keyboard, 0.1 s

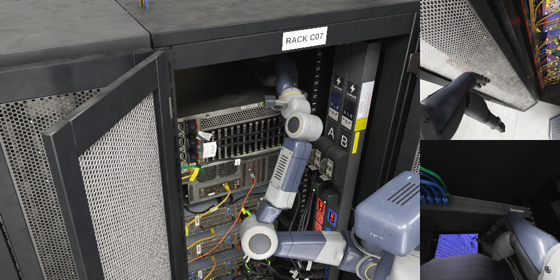R 128 381 1070, -56 11 82, 36 -86 36, 7, tips 15 31 124, 15 61 125, 7 45 63, -10 42 56, -22 42 51. L 8 825 469, 0 100 0, 92 0 -39, 96, tips 15 12 123, 21 -106 124, 4 -106 125, -13 -107 122, -28 -104 102. Camera 2252, -1 50 87, 100 3 0

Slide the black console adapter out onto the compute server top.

R> a9 r1 w22 q1 x7
